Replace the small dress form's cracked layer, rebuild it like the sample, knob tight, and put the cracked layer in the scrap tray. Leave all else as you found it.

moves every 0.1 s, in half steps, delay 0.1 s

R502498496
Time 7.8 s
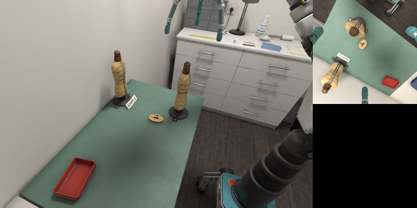C541 R537544395500600500473500404175t500404700i583548700m417548700e604488451

B501503500
B503512500
B507524500
B510535500
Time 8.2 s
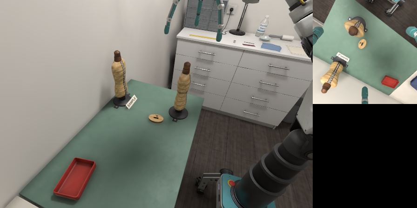C541 R535544393500600499473499404175t500404700i583548700m417548700e601488446

B513545500
B515553500
B517559500
B517561501
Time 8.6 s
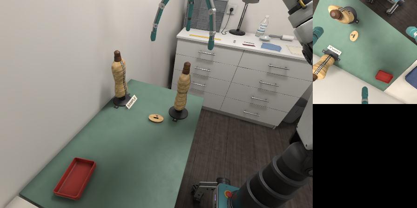C541 R522544371500600500473500404175t500404700i583548700m417548700e588487425

B517561501
B517559500
B517556500
B515551500
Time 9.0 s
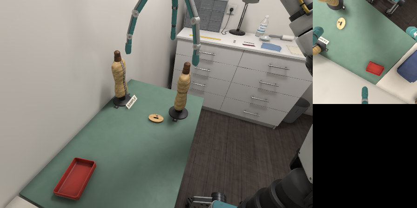C541 R508544347500600500473500404175t500404700i583548700m417548700e575488404

B512543501
B509533501
B507522500
B504511500
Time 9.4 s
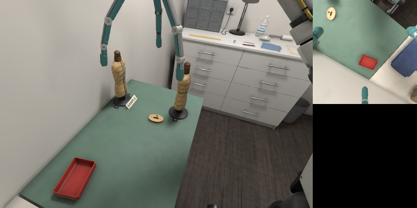C541 R499544333500600500473500404175t500404700i583548700m417548700e567488391

hold
R506498510
hold
hold
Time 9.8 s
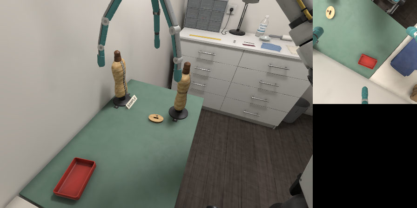C541 R499544335500600500473500404175t500404700i583548700m417548700e567488391

hold
hold
hold
hold
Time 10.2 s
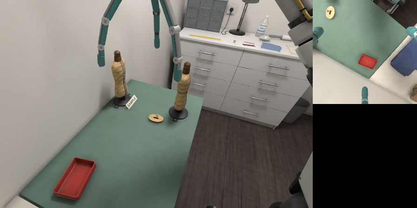C541 R499544334500600500473500404175t500404700i583548700m417548700e566488390

hold
hold
R514502510500504500500t500504500i497498500m503498500
R528508525500508500500t500509500i492495500m508495500
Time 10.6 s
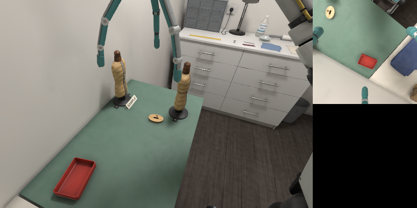C541 R499544334500600500473500404175t500405700i583548700m417548700e566488390

R549516549500516500500t500512500i490494500m510494500
R567524569500522500500t500511500i490495500m510495500
R578530584500526500500t500511500i490495500m510495500
R586534592502528500500t500511500i490495500m510495500
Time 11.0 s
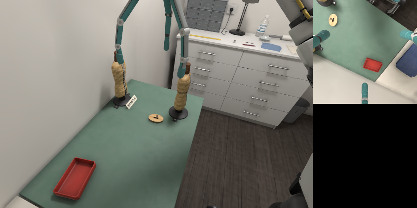C541 R508548345500600500463500407148t500420700i569540700m431540700e576491400

R590534594502530500500t500511500i491494500m509494500
R592536596502530500500t500511500i491494500m509494500e607550576
R592536596500530500500t500511500i491494500m509494500e609556570
R590534598500530498500t500511500i490495500m510495500e609564564
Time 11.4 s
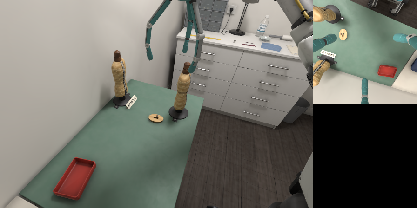C541 R523554361499600500448500415119t500434700i558533700m442533700e593499413

R590534598500530498500t500511500i490495500m510495500e609574560
R590536596500532498500t500511500i490494500m510494500e607584554
R592536596500530498500t500511500i490494500m510494500e607592548
R590536596502530498500t500512500i490494500m510494500e605596540
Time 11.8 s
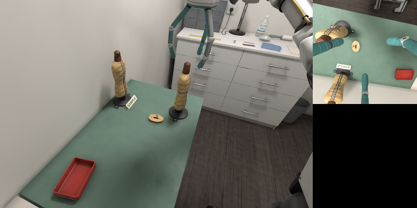C541 R538560378499600499433499425091t500449700i545526700m455526700e611511422

R586532592502530498500t500512500i490494500m510494500e599598532
R578530584502528500500t500512500i490494500m510494500e590594522
R565524565500522500500t500512500i489494500m511494500
R549518547500516498500t500512500i489494500m511494500
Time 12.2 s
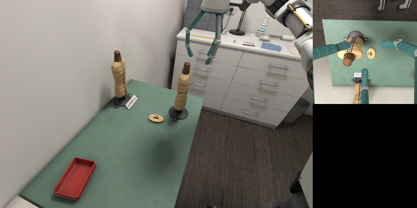C541 R551565392499600500423499437061t500464700i533519700m467519700e626526426

R529510527t500505499i494497499m506497499
R514502512502504498500t500520494i475486492m525486492
R504498502t500502500i497498500m503498500
Rt500513497i485491496m515491496
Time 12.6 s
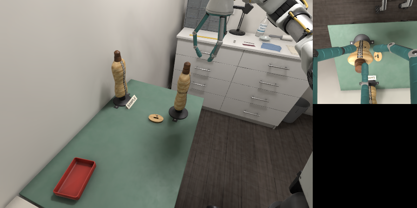C541 R554567396500600500420500440020t500481696i513508696m487508696e629530427

Rt500492503i510506504m490506504
hold
hold
Rt500497501
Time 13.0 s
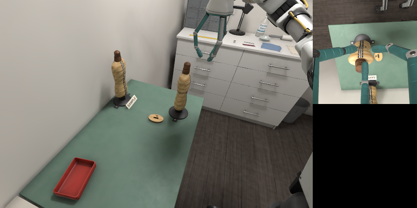C541 R554567396500600500420500440039t500474699i522513699m478513699e629530427

R502496494
R502494492
hold
hold
hold
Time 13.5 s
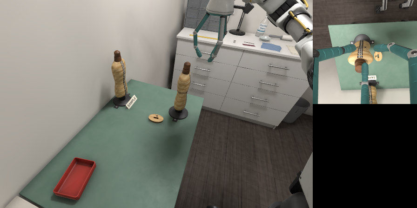C541 R554566396500600500420500440041t500473700i523514700m477514700e629530427

R486498508
R468500521
R445506537
R433514547
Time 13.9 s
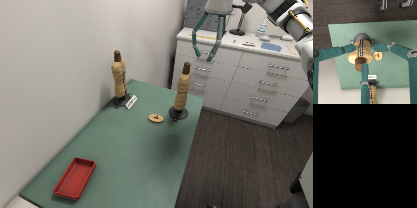C541 R551566398500600500420500440041t500473700i523514700m477514700e626528427

R433528547
R443544539500502502500
R464552523
R482556512
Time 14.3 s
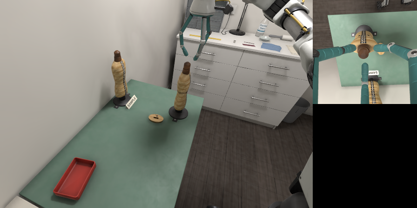C541 R541572405501600499420500440041t500473700i523514700m477514700e622527427

R494552502502500502500
R500548498
R502532496
R502516496
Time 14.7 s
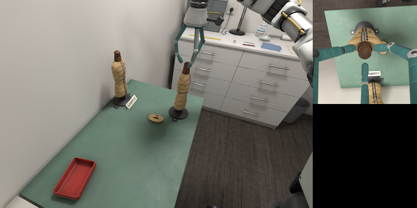C541 R539581407500600500420500440041t500473700i523514700m477514700e623530427

hold
hold
hold
Rt500502500i498499500m502499500
Rt500507498i492495498m508495498
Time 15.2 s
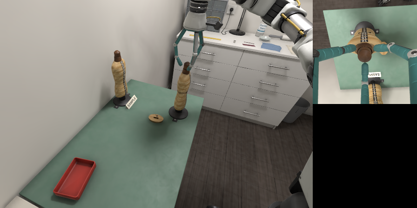C541 R539582407500600500420500440041t500473700i523514700m477514700e623530427

Rt500503500i498499500m502499500
Rt500505499i495497499m505497499
Rt500509498i490494497m510494497
Rt500503501i497498501m503498501
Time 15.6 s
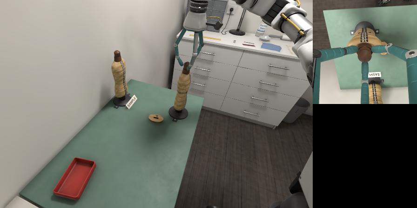C541 R539582407500600500420500440025t500480698i516510698m484510698e623530427

Rt500498501i502501501m498501501
Rt500505499i493496498m507496498
Rt500513495i483490493m517490493
Rt500520493i476486490m524486490
R500496498500494500500
R502496496500486500500e504496498
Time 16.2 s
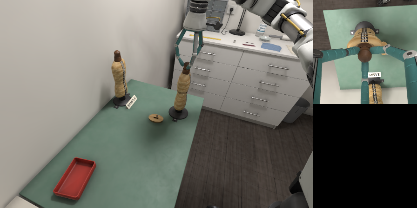C541 R539582407500600500420500440022t500482698i514509698m486509698e623530427

R502496496500478500500
R502496496500476500500i478486491
R502496496500476500500m523488491
R500496498500480500500
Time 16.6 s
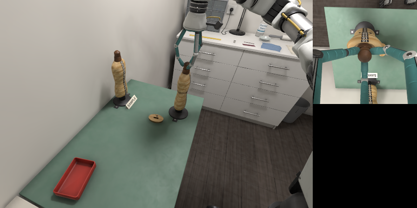C541 R539582407500600500427500432021t500483698i513510698m485507698e623529427

R500496498500482500500i480484491m524490491
R500496498500486500500
R500496498502488500500i481482491m525491491
R502496498502490500500
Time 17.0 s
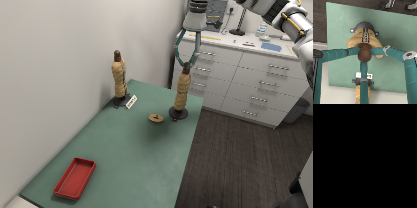C541 R539582407500600500434500425021t500483698i513511698m484506698e623529427

R502496496500490500500i481481491m525493491
R502496498500490500500
R502496498500490500500i482480491m526494491
R502496496500490500500
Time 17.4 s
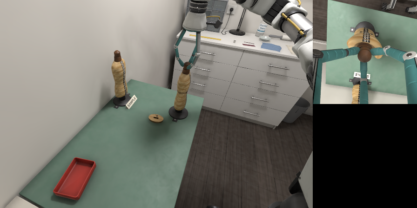C541 R539582407500600500438500422021t500483698i513511698m484506698e623529427

R502496496500490500500t500517495i483478491m526495491
R502496496500490500500
R502496496502490500500i483477491m527496491
R502496496502490500500
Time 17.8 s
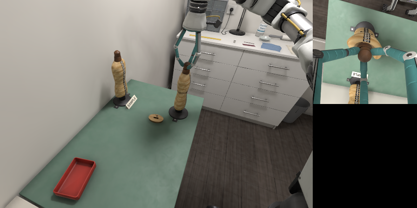C541 R539582407500600500442500419021t500483698i513511699m485506698e623529427

R502496496502490500500i484476490m528498490
R502496496500490500500
R502496496500488500500
R502496496500488500500i484475490m528499491
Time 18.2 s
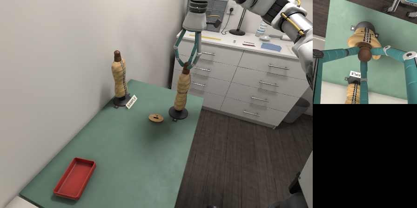C541 R539582407500600500446500416021t500483698i513511699m485506698e623529427

R502496496500486500500
R502496496500486500500i485474489
R502496496500486500500
R502496496500486500500
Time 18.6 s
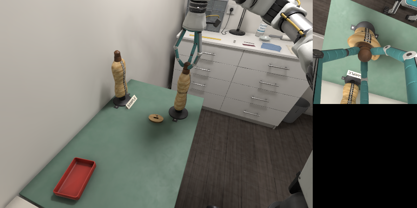C541 R539582407500600500452500413021t500483698i514510699m486507698e623530427

R504496496500488500500
Ri479480490m521493492
Ri476484490m514489493
Ri475485490m512487494
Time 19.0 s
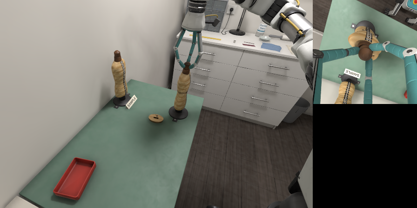C541 R538582407500600500457500410022t500483698i520504699m494513698e623530427

Ri474486489m512486493
hold
R506496496500498500500t500516495i476486491m512487494
R506496496500484500500t500514495i479487491m511488494
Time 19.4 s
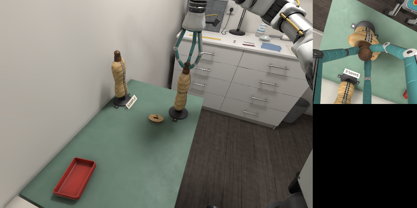C541 R538582407500600500457500410022t500482699i518507699m491512698e623530427

R506496496500468500500t500513496i480487492m510488495
R506496496502446500500t501512496i482488493m509488495
R504496496502428500500i483488493
R504496498502402500500t501512497m511491496e504502500
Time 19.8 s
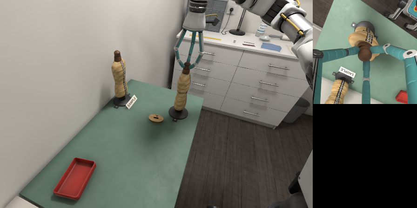C541 R539582406500600500476500403022t500482699i515509699m487510698e623530427

R502496498500382500500t501512497i486487494m511492496
R502496498500368500500t501511497
R502498500500362500500t501511497m511492496
R502498500502360500500t501511497i486488494m510492496e504502500
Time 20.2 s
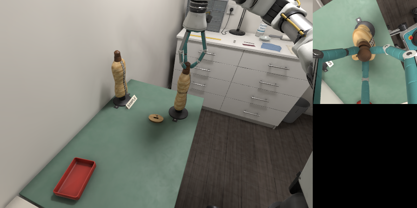C541 R539582406500600500540500408022t500481699i515509699m487509699e623530427

R502498500502358500500t501512496
R500496498502358502500
R500498500500358500500
R500498498500358500500t501511497i487487494m510492496
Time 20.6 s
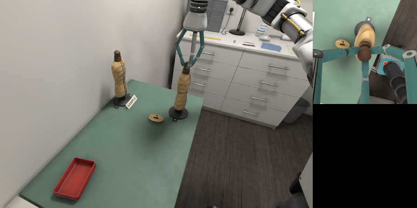C541 R539582406500600500594500465022t500482699i515509699m486509699e623531427

R500496498500358500500e504502500
R500496498500358502500
R498496498500358502500
R498498496500358502500
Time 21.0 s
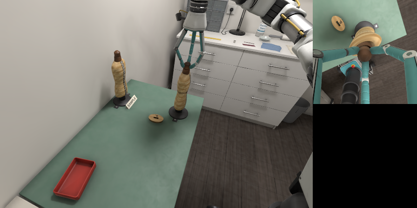C541 R539582407500600500591500543022t500482699i515509699m486509699e623531427

R498498496502360500500
R498498496502360500500t501512496m509492496e504500500
R500498496502358500500
R500498496500358500500t501511497i486487494
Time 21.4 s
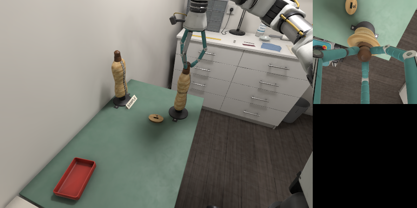C541 R539582407500600500533500594022t500482699i514509699m486509699e623531427

R500498494500358500500
R500498494500358500500
R500498494500358500500t501511497i488486494e506502500
R502498494500358500500
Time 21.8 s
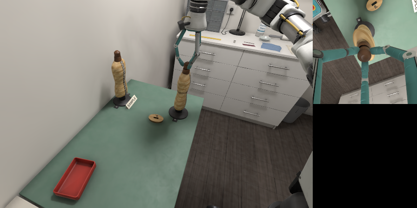C541 R539582407500600500455500589022t500482699i514509698m485509699e622531428

R502496494500366500500
R502498494500402500500
hold
R502498496500478500500
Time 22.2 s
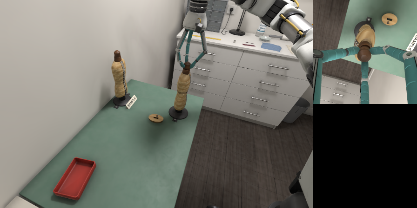C541 R539582407500600500409500541022t500482699i514509698m485508699e622531428

hold
hold
Rt501511497i488485494m509494497
hold
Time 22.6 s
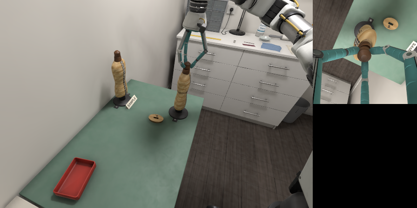C541 R539582407500600500407500536022t500481699i514509698m485508698e622531428

Rt500506498i494493497m505497498
Rt500501500i500501500m500499500
Rt500499500i501501500m499500500
Rt500498500i501500500m499500500
R502498496t500497500i502500500m498501500
Ri502500500
